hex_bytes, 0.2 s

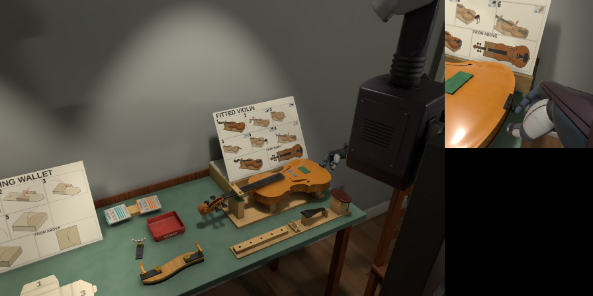R 450 823 1279, -44 84 -31, -40 12 91, 9, tips 12 24 105, 12 55 105, 6 37 62, -8 34 55, -18 33 50. Base. Camera 903, -1 49 87, 100 1 0

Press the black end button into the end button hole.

8237F9812800800800E54800800800800800800800800800800800800800800800800800800
